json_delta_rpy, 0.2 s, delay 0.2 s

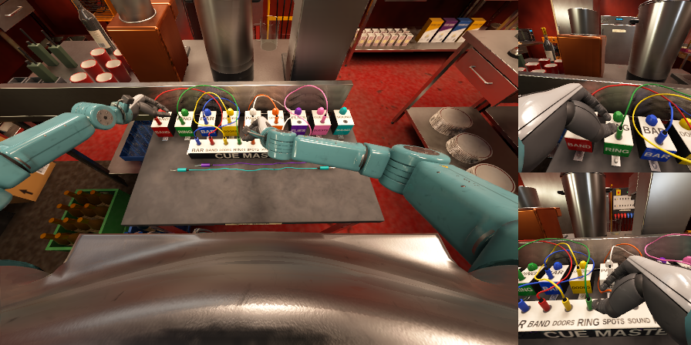R 509 45 120, 22 65 -73, 95 -32 0, 11, tips 15 28 124, 15 65 125, 6 43 71. L 597 351 142, 29 -62 -73, -91 -42 0, 2, tips 17 -34 124, 17 -58 125, 6 -44 66. Base. Head 0 62. Camera 92 0 611, 47 0 -88, 0 -100 0

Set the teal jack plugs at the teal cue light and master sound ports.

{"right": {"position": {"x": -16.9, "y": -28.0, "z": 16.1}, "rotation": {"roll": -6.9, "pitch": 1.8, "yaw": 2.2}, "grip": 0.13}, "left": {"position": {"x": -21.7, "y": 4.4, "z": 18.8}, "rotation": {"roll": 6.1, "pitch": 2.7, "yaw": -3.7}, "grip": 0.12, "middle": {"middle_x": 0.0, "middle_y": 0.1, "middle_z": 1.4}}}
